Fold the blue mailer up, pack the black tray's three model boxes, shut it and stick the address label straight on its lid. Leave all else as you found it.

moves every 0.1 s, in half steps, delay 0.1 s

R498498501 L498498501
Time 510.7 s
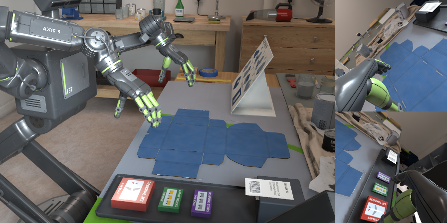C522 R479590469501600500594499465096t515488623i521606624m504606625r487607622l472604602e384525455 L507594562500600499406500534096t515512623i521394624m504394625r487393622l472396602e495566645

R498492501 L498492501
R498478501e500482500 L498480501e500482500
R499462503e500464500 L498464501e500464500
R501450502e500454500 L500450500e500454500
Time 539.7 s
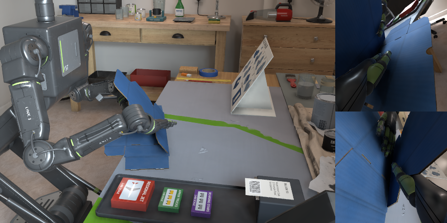C522 R496642523544589509510485598027t553605574i527644596m504650606r483642601l460621587e408626480 L467656576516597480441526577030t555396574i527356597m506347602r482355598l460378585e394636655

Rt501500500
Ri501499502
Rt502500500
Rt502499500i501499501l500502497 Lm499503503
R505500503500500500500i501500500l500503496
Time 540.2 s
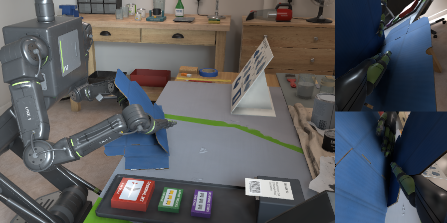C522 R496642523544589509510485598028t556604574i526643597m504650606r483642601l460622587e407626480 L467656576515597480441525577030t555396574i527356597m505347602r482355598l460378585e394636655

R523486502508496498500i501500500m500499500
R540470501514492498500t499501500m500503496
R544458500516492497500i501500500l499502498
R537452500513494496500t498501500
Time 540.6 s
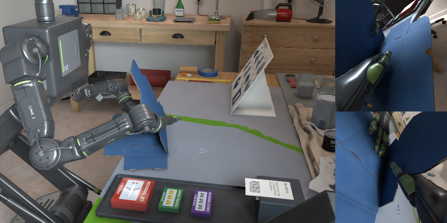C522 R503636524544588519506476597029t559602574i527643597m504649607r483642601l460623585e415624481 L467656576515597480442525577030t555396574i527356597m506346601r482355597l460378585e394636654

R537456498512494497500t496502500i499500499l499502498
R538462495512494499500r500499500l500500499 Lr500501501
R538470495510496499500r499503496 Lm497506507r500502502
R540474495508498498500 Lr500503503
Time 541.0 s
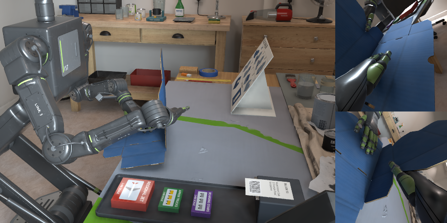C522 R510629524545585527501469595030t562601574i527643597m504650606r483640603l460623585e421621482 L467655576517596479442527577031t555396574i527356597m506344598r482352594l460378585e394636655

R538486487t492504500l500501499 Lm497507508r500504505
R533494472 Lm498508509r501504505
R517498445t492503500i500499501l500502498 Lr501505505
R501496416l500502498 Lm499508510r502505506
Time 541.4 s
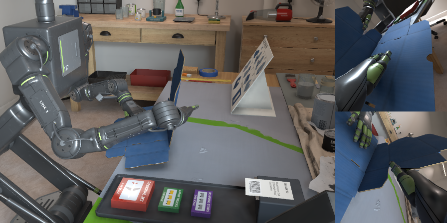C522 R517627517545584529500467594028t559603574i526643597m504650606r482642601l460623585e429616482 L467656576516596479442527577031t555396574i527356597m503345599r482354596l460378585e394636655

R490500401501500502500t492503500i501499502 Lm499508510r501505505
R483502399502502506500t493502500 L501496502m499508508r501502502
R471506413503504516500t501500500i501501499 L505468503505506503500m500509509
R459508431503506526500t504499500l500499501 L513444502507512504500m500509508r500498499
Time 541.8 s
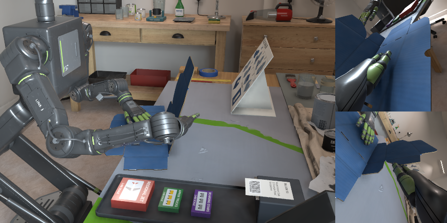C522 R515627498543585530502466594025t550606574i527642599m504650606r482642601l460624584e427612476 L467655576515597480442525577028t555396574i527356597m503349605r483358600l460378585e394636654

R453510439506508534500r500503496 L523438500508520506500m501499499r500498498
R452510443504510536500l500499501 L529448500510526507500m501493493
R449508446504510536500t502499500 L534452501512530507500m501492492r500499499
R441506448506512534500 L537452498512532505500e612484484
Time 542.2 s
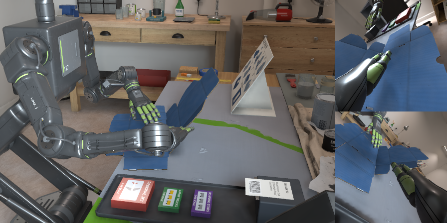C522 R504630485523592531517465592027t555604574i527643597m504650606r483642601l460623585e424609470 L472643576509599485454517587028t555396574i527356597m504350605r483356598l460378585e413637654

R427504455505518524500t500500501 L536450496510530505500
R413502465502526514500 L532454495510526505500
R399500473500532508500 L518472499505516503500
R403498480501532502500t497501500 L504490501
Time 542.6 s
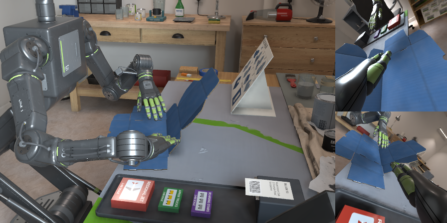C522 R484632475514594531540466585028t556603575i527643597m504650606r483642601l460623585e403612462 L480633575502600492474509596030t555396574i527356597m504347602r483355597l460378585e437632650

R439496491500520500500t495502500 L499498502
Rt497501500 L499498502500500500500
R501500502t501500500
Rt501500500 L502500501
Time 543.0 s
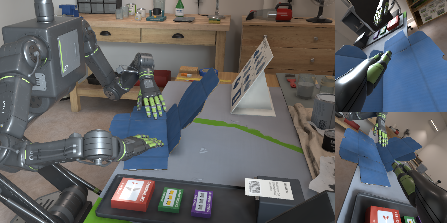C522 R476631473517594530547466581027t553605575i527643597m504650606r483642601l460623585e392613461 L480633575502600492474509596030t555396574i527356597m504347602r483355597l460378585e437632650

R501498502t502499500 L501498502
R499486502t501500500e505492503 L499488502e499490498
R499472502e503478503 L499474502e499476498
R501464502e502466501 L500464500e499466498
